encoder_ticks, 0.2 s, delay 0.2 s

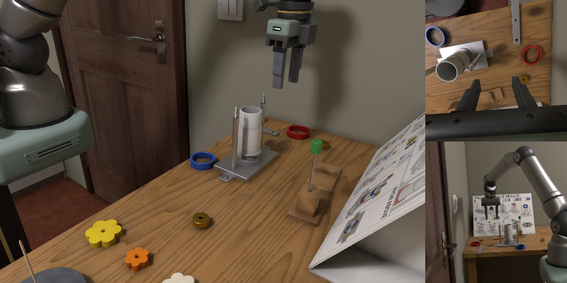R joints 56 34 -2 81 2 65 37, 354 -494 172, 0 1 -100, 100 -9 0, 51. Torso joints 513. Camera -245 -762 349, 70 55 -46, 61 -79 0
2686,2439,2021,2971,2065,2787,2467,51,513

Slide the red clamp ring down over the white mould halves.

2704,2491,2098,2938,2012,2767,2191,57,512
